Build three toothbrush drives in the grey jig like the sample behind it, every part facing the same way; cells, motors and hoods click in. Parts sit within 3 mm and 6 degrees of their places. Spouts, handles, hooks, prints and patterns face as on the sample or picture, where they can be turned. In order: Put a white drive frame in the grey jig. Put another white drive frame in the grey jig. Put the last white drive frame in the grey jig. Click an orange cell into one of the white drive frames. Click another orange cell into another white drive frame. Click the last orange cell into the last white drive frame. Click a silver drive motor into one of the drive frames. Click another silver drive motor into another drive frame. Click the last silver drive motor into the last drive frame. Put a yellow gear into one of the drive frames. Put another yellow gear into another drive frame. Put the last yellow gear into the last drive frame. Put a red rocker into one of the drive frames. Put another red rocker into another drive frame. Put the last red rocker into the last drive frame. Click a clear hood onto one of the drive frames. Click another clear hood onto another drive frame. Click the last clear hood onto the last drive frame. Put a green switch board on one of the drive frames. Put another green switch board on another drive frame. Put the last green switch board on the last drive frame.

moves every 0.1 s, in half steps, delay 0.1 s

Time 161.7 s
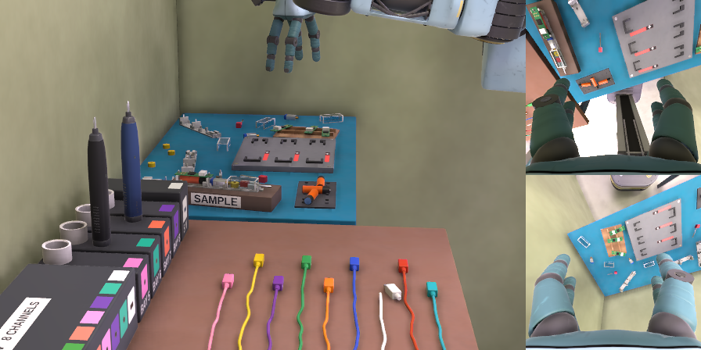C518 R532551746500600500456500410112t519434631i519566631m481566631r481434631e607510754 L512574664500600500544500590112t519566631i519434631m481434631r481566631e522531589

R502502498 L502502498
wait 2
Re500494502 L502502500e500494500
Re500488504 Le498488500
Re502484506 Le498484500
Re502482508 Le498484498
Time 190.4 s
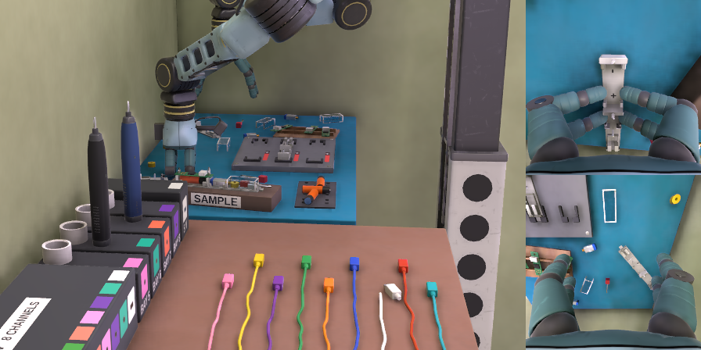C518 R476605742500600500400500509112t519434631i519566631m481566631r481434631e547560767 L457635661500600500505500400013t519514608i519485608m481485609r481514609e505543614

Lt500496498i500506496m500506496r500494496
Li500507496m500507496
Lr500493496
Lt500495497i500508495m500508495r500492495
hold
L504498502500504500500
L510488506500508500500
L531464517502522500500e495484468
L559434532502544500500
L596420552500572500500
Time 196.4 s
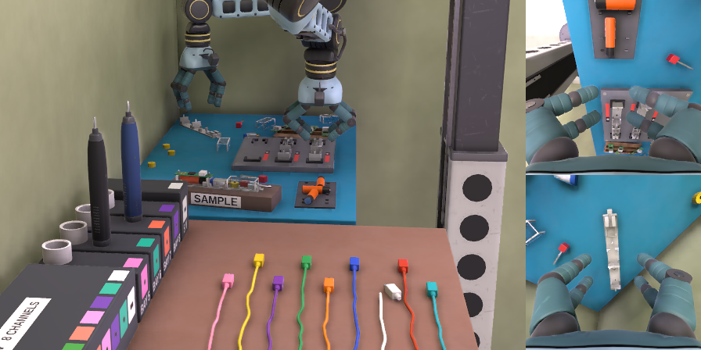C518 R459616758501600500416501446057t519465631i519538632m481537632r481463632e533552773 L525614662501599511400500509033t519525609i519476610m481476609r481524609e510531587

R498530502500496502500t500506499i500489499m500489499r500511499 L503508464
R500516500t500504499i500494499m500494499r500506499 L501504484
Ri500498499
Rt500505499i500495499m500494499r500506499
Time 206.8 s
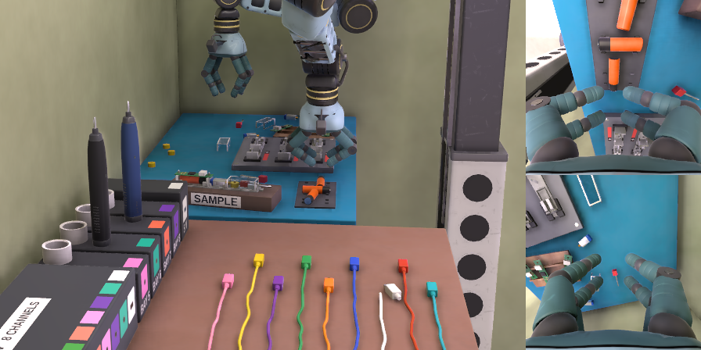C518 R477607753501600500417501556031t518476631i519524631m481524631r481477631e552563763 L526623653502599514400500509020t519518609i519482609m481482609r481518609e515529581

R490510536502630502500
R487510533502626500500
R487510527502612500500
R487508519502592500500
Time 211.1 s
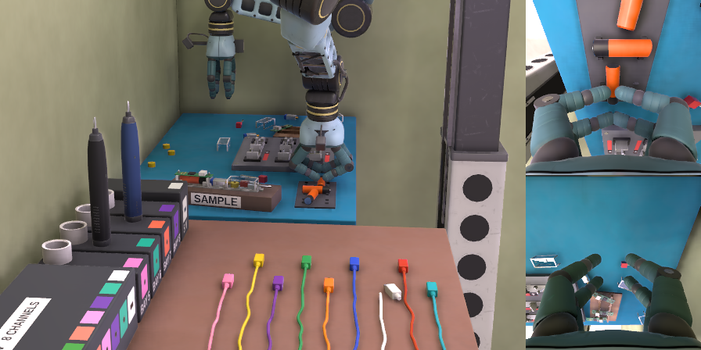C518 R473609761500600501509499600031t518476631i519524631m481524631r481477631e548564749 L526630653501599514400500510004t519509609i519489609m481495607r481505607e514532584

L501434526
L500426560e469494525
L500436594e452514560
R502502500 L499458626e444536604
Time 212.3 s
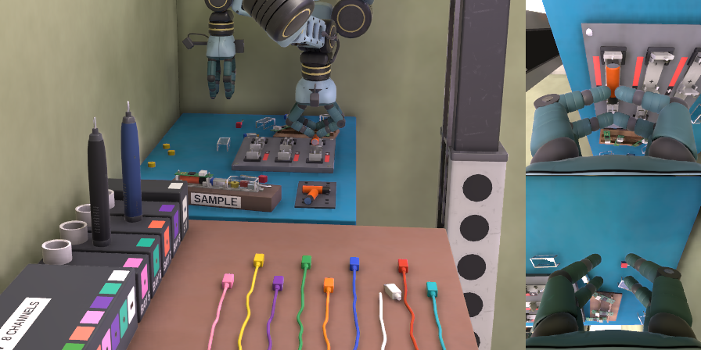C518 R473609761500600501509499600031t518476631i519524631m481524631r481477631e548564749 L525621694501599513400500510004t519509609i519490609m481495607r481505607e505544617

L502508498
hold
hold
hold
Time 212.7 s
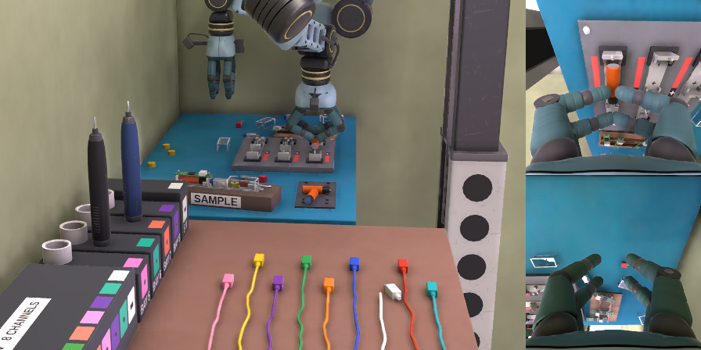C518 R473609761500600501509499600031t518476631i519524631m481524631r481477631e548564749 L525622694501599514400500510004t519509609i519490609m481495607r481505607e505544617

hold
L502504498
L504508498500502500500
L504512498
L504514498e496498506
L502512498e496498504
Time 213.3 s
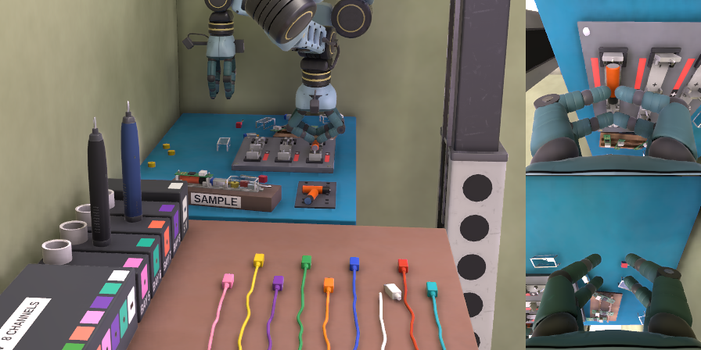C518 R473609761500600501509499600031t518476631i519524631m481524631r481477631e548564749 L525623694501599514401500510004t519509609i519490609m481495607r481505607e505544617

L502510498
L502510498
L502512498
L502512500
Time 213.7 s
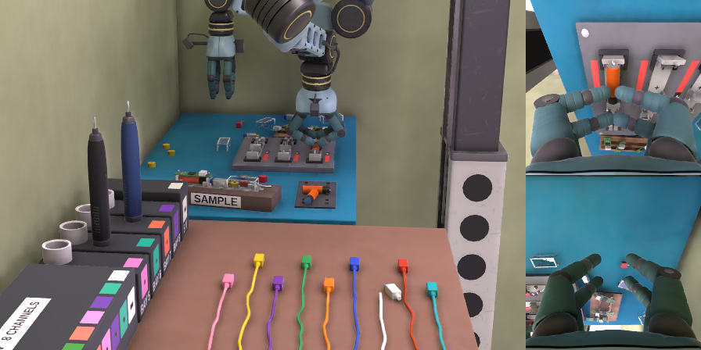C518 R473609761500600501509499600031t518476631i519524631m481524631r481477631e548564749 L525625694502599514401500511004t519509609i519490609m481495607r481505607e505545617

hold
L502504500
hold
hold
L502506498
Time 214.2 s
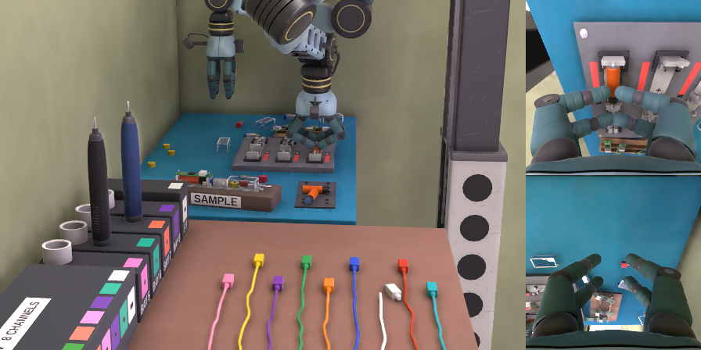C518 R473609761500600501509499600031t518476631i519524631m481524631r481477631e548564749 L525626694501599514401500511003t519509609i519490609m481495607r481505607e506545618

L502510498
L502516498
L502520498
L502524498
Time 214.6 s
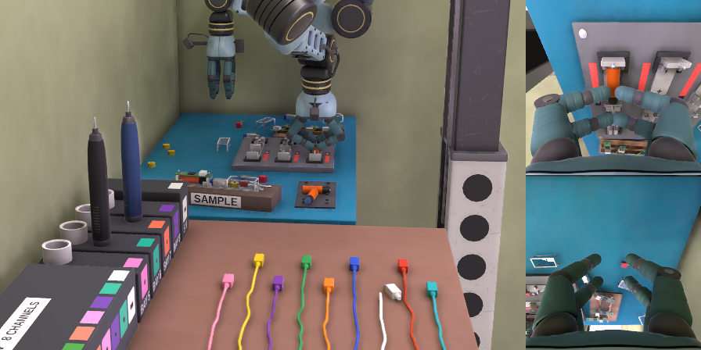C518 R473609761500600501509499600031t518476631i519524631m481524631r481477631e548564749 L525627694501599514401500511003t519509609i519490609m481495607r481505607e506545618

L502526498
L502526498
L502526498
hold
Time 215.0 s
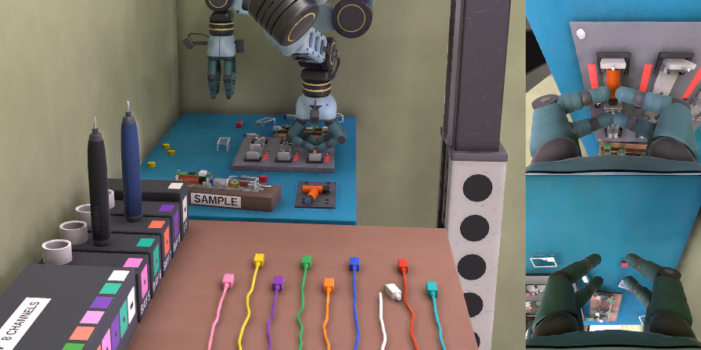C518 R473609761500600501509499600031t518476631i519524631m481524631r481477631e548564749 L525629694501599513401500511004t519510607i519490607m481495607r481505607e506546619

Li500512494
hold
R500500500
hold
Lt500494498i500509496m500506496r500494495
L502514498t500498500i500503499m500502499r500498499
L502506498t500501500i500499500m500499500r500501500
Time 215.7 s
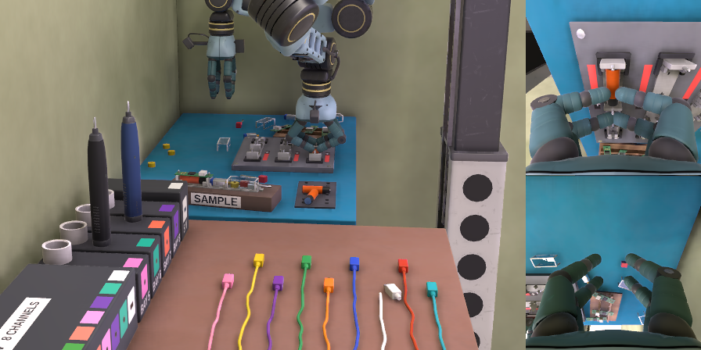C518 R473609761500600501509499600031t518476631i519524631m481524631r481477631e548564749 L525629694501599512401500511004t519509606i519489606m481495607r481506607e506546619

L502498498t500503501i500497501m500497500r500503500
L502492498t500506501i500495501m500495500r500505500
Lt500508502i500493502m500490501r500510501
Lt500505501i500496502
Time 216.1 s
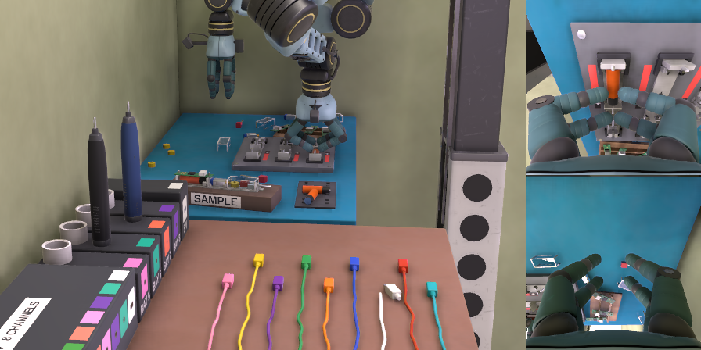C518 R473609761500600501509499600031t518476631i519524631m481524631r481477631e548564749 L525628694501599513401500511012t519514607i519486607m481491607r481510608e506546618

Lt500502501
Lt500501501m500497501
Li500499501m500498501r500502500
L502500498
L502492494
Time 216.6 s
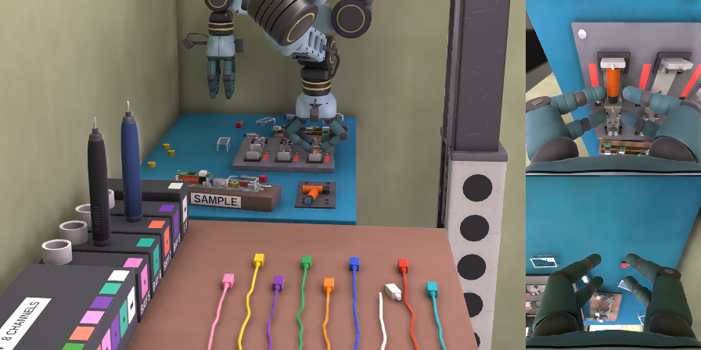C518 R473609761500600501509499600031t518476631i519524631m481524631r481477631e548564749 L525628694501599514401500511019t519518609i519483608m481483609r481518609e506545618

L501482484500502500500
L498464456500504500500
L497452426500506500500e485456427
L493454388500510500500e492440394
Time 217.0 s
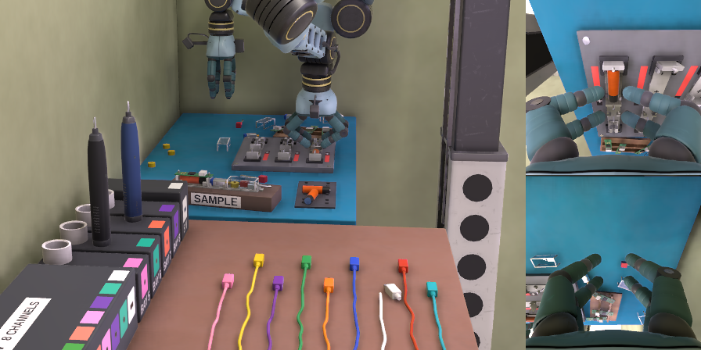C518 R473609761500600501509499600031t518476631i519524631m481524631r481477631e548564749 L525624691502599514401500512020t519518609i519482609m481482609r481518609e505544614

L492466362500512500500e509430374
L492482344498512500500e530424361
L491494338498512498500e548420364
L493506340498514498500e565420373
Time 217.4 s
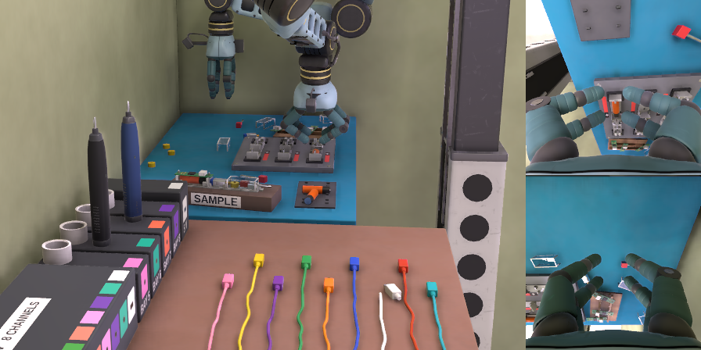C518 R473609761500600501509499600031t518476631i519524631m481524631r481477631e548564749 L523617669502599514402499518020t519518609i519482609m481482609r481518609e506533593

L494514346500514498500e587430384
L494518366500512500500e592446408
L495520390498508500500e579462435
L497522426
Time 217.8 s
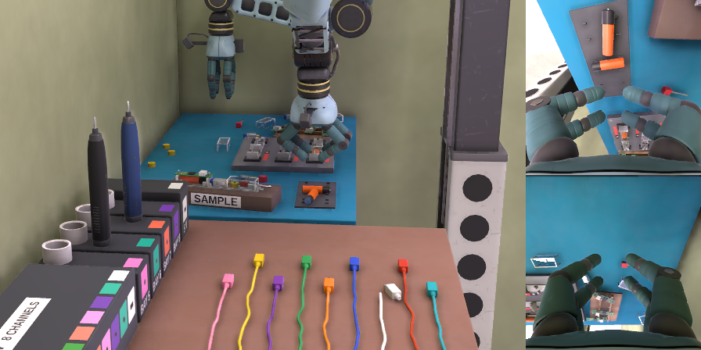C518 R473609761500600501509499600031t518476631i519524631m481524631r481477631e548564749 L522619642504599514403500526020t519518609i519482609m481482609r481518609e520520573

L498524458498502500500
L499522482
L502516494
L502510500
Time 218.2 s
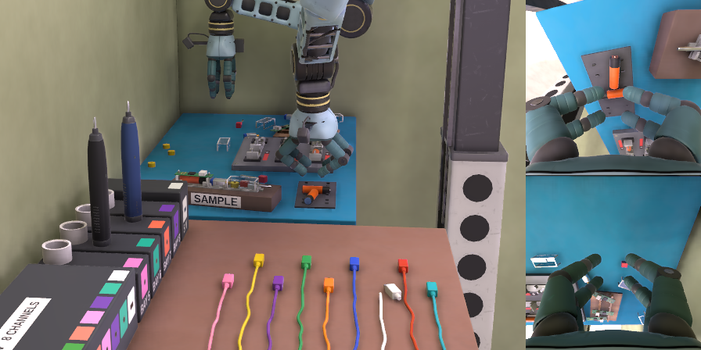C518 R473609761500600501509499600031t518476631i519524631m481524631r481477631e548564749 L521623632504599514404501528020t519518609i519482609m481482609r481518609e526518568

hold
hold
hold
L500510500500502502500
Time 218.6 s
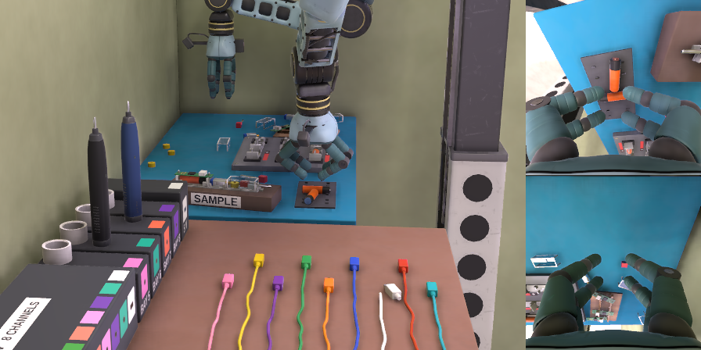C518 R473609761500600501509499600031t518476631i519524631m481524631r481477631e548564749 L521623632504599513404501528020t519518609i519482609m481482609r481518609e526518569

L500520500
L500534500500502502500
L500540500
L500534502500502500500
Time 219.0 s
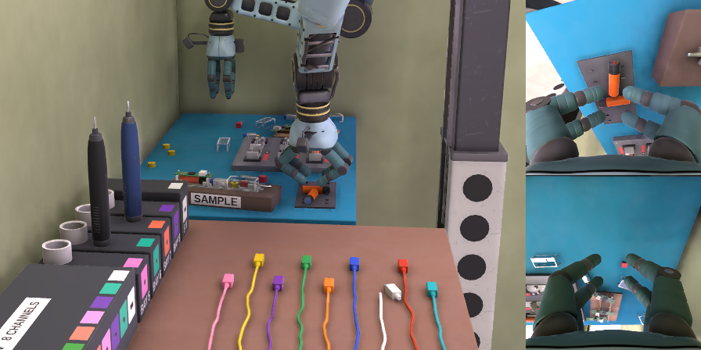C518 R473609761500600501509499600031t518476631i519524631m481524631r481477631e548564749 L521627632504599513404500529020t519518609i519482609m481482609r481518609e525520570

L500524500
hold
L502508500
hold
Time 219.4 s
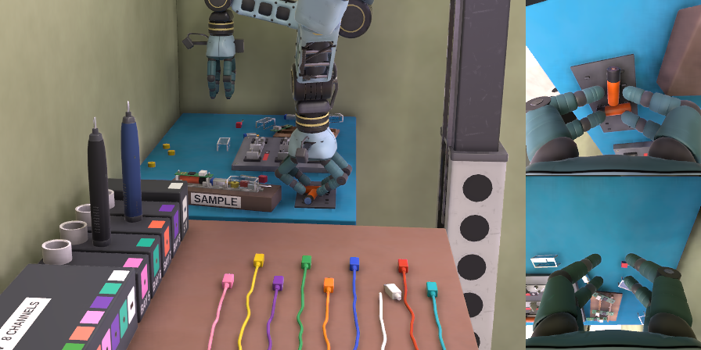C518 R473609761500600501509499600031t518476631i519524631m481524631r481477631e548564749 L521631632504599513404500529020t519518609i519482609m481482609r481518609e524523572

hold
hold
Lt500495500i500505500m500505500r500495500
hold
Lt500495500i500505500m500505500
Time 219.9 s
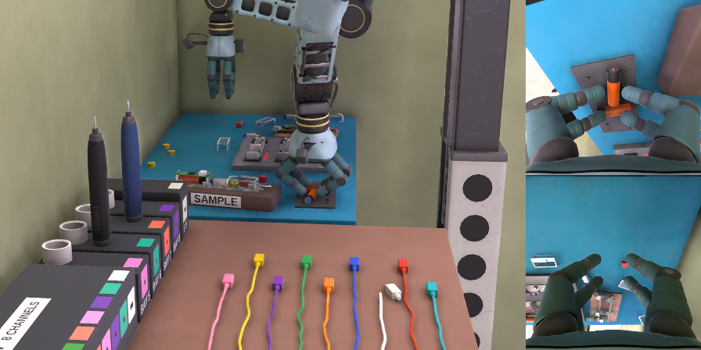C518 R473609761500600501509499600031t518476631i519524631m481524631r481477631e548564749 L521631632504599513404500529013t519514609i519485609m481485609r481515609e524523572

Lt500495500i500505500m500505500r500495500
Lt500495500i500505500m500505500r500495500
Lt500495500i500505500m500505500
Lt500500501i500502500m500505500r500495500
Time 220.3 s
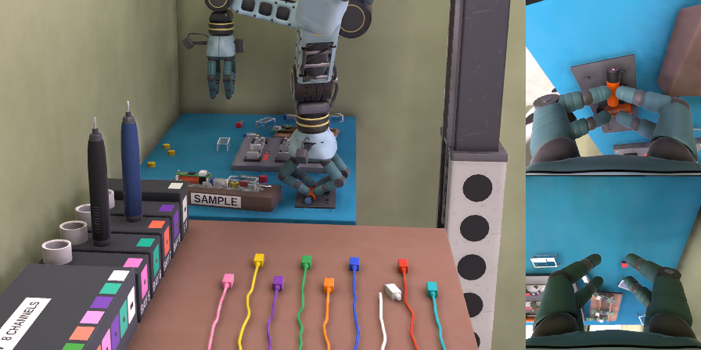C518 R473609761500600501509499600031t518476631i519524631m481524631r481477631e548564749 L521631632504599513404500529004t519510610i519489609m481491609r481510609e524523572

Lt500500499i500500499m500505500r500495501
Li500500499
Lt500497498i500503498m500502498r500499498
Lt500496498i500505497m500503496r500498496
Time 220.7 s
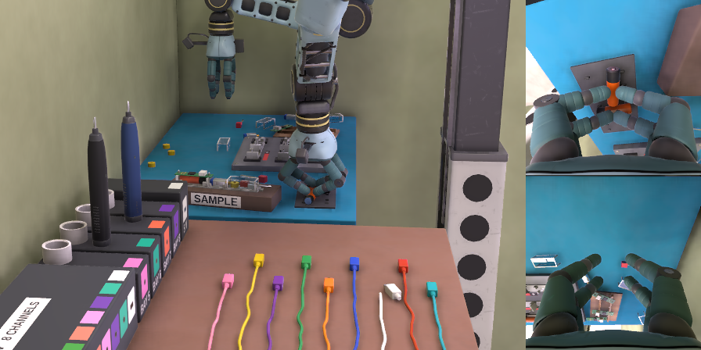C518 R473609761500600501509499600031t518476631i519524631m481524631r481477631e548564749 L521631632504599513404500529004t519510609i519489609m481494610r481507610e524523572

hold
Lr500498498
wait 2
L502494500
L502480502500502500500
